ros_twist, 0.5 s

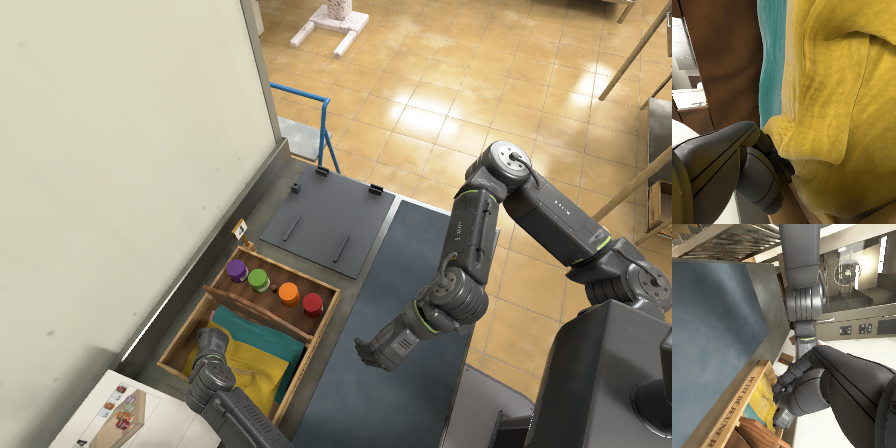R 428 98 193, 58 6 -81, -4 100 4, 0, tips 12 37 103, 18 44 105, 3 41 105, -10 42 103, -23 43 92. L 775 256 22, 67 28 -69, -19 96 20, 0, tips 17 -37 68, 15 -39 104, 5 -37 63, -9 -33 56, -19 -33 50. Base. Camera 391 239 857, 29 -44 -85, -86 -51 -3

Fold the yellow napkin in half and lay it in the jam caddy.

right_twist: {linear: {x: 0.000, y: 0.000, z: 0.000}, angular: {x: 0.00, y: 0.00, z: 0.00}}
right_gripper: {position: 0.000}
right_thumb: {thumb_x: 0.000, thumb_y: 0.000, thumb_z: 0.000}
right_index: {index_x: 0.000, index_y: 0.000, index_z: 0.000}
right_middle: {middle_x: 0.000, middle_y: 0.000, middle_z: 0.000}
right_ring: {ring_x: 0.000, ring_y: 0.000, ring_z: 0.000}
right_little: {little_x: 0.000, little_y: 0.000, little_z: 0.000}
left_twist: {linear: {x: 0.006, y: 0.018, z: 0.000}, angular: {x: 0.09, y: 0.00, z: 0.00}}
left_gripper: {position: 0.000}
left_thumb: {thumb_x: 0.000, thumb_y: 0.000, thumb_z: 0.000}
left_index: {index_x: -0.001, index_y: -0.004, index_z: 0.001}
left_middle: {middle_x: 0.000, middle_y: 0.000, middle_z: 0.000}
left_ring: {ring_x: 0.000, ring_y: 0.000, ring_z: 0.000}
left_little: {little_x: 0.000, little_y: 0.000, little_z: 0.000}
cmd_vel: {linear: {x: 0.000, y: 0.000}, angular: {z: 0.000}}
